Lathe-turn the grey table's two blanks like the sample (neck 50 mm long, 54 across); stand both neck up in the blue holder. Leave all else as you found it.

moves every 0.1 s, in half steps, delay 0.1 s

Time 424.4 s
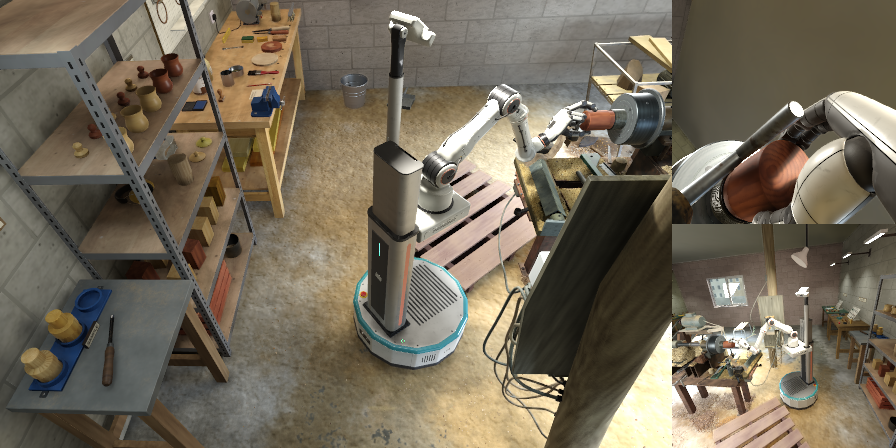C546 R772768652600498492501406534081t522511676i534613678m509613678r486561579l469559572e653715613

R508494498
R508494498
R508496498
R508496498
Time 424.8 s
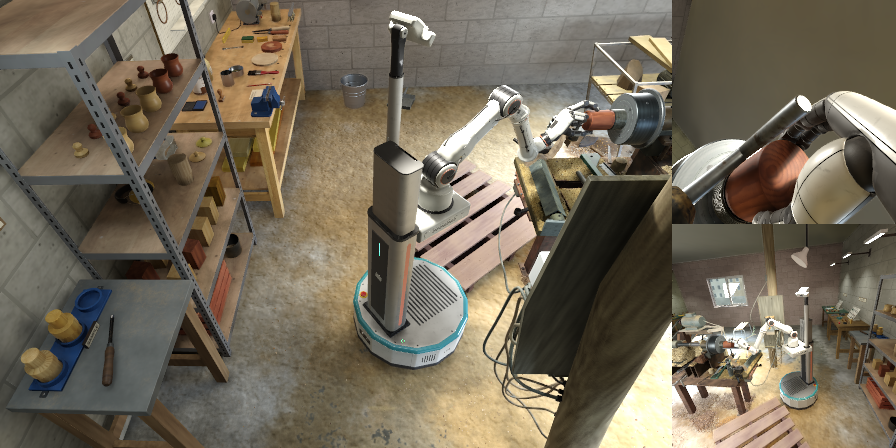C546 R774768652600498492501406534081t522511676i534613678m509613678r486561579l469559572e654716613

R508496498
R508496498
R508496498
R508496498
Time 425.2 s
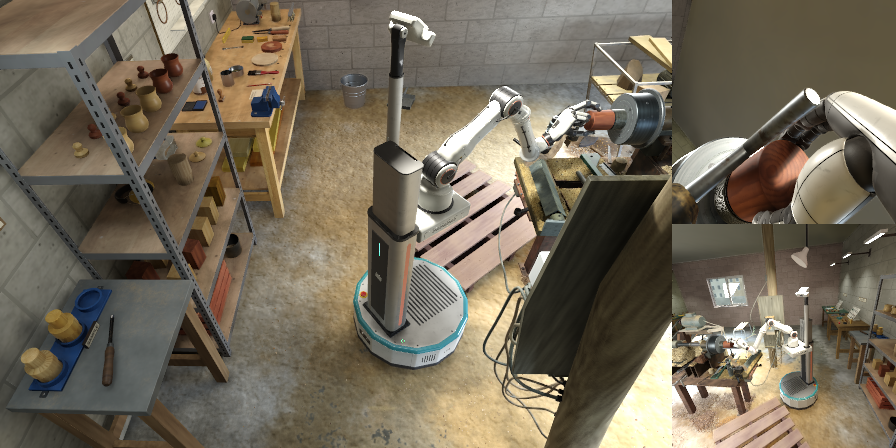C546 R776768652600498492501406534080t522511676i534613678m509613678r486561579l469559572e655717612

Rt500533496
R506496495
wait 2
R499496498
hold
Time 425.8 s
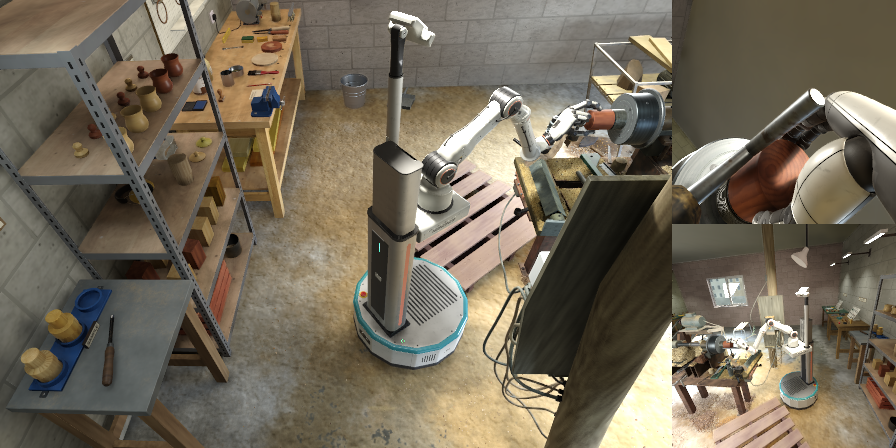C546 R777768653600498492501406534080t522511676i534613678m509613678r486561579l469559572e655717613

hold
hold
R499496498
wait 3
R499496498
hold
hold
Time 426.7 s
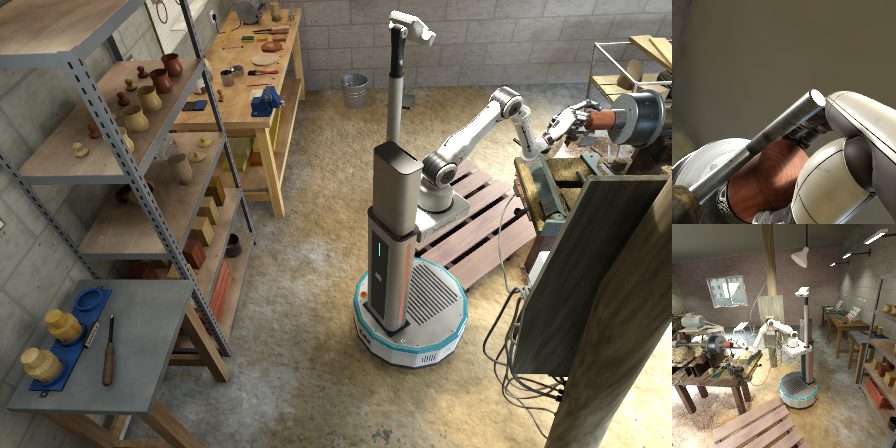C546 R777768653600498492501406534080t522511676i534613678m509613678r486561579l469559572e655717613

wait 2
R499498498500500500500t500518499i499493499m500493498l499500500
Rt500502500i500499500m500499500r501500500
Rt500499500i500501500m500501500
Rt500499500i500502500m500502500
Rt500499500i500503500m500503500r499500500l501500500
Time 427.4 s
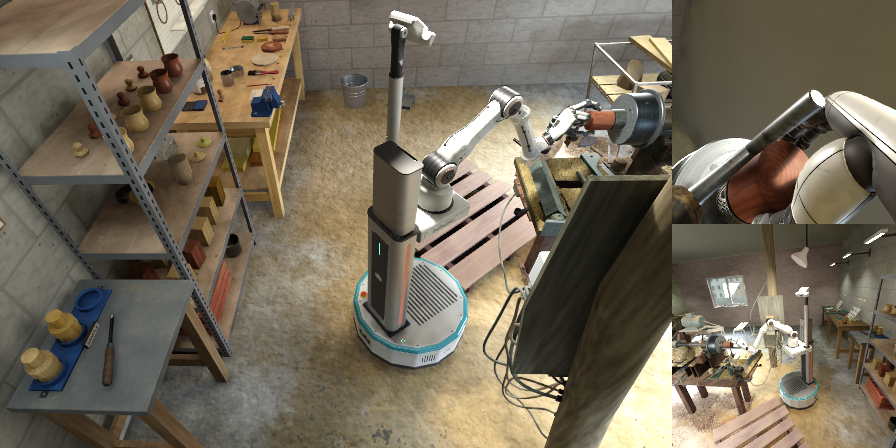C546 R777768653600498492501406534084t521508676i534614678m509614678r487561579l468559572e655717613

Rt500499500i500503500m500503500
Rt500496500i500510500m500510500r500498503l502498503
Rt500491500i500515500m500515500r500497509l501499505
Rt500486500i500517500m500518500r500499507l501499506
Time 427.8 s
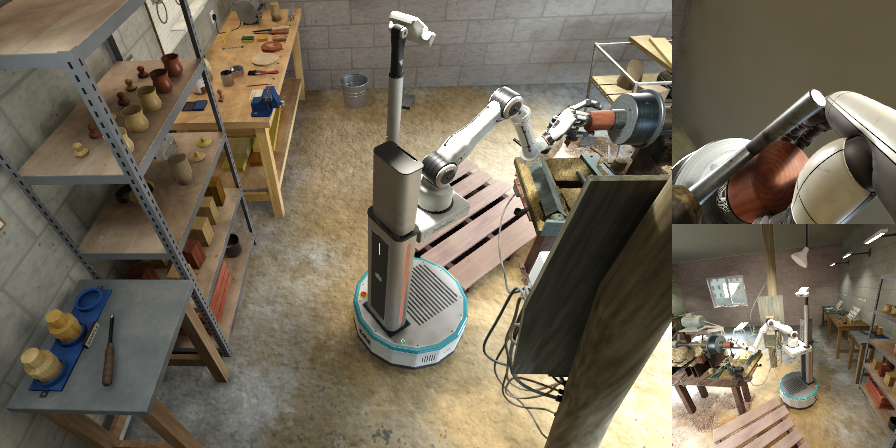C546 R777768653600498492501406534096t521504676i534622678m509621678r486559581l469558574e655717613

Rt500491500r500499504l500499503
Rt500499500r500500503l501497505
Rt500504500
Rr500500503l501498504
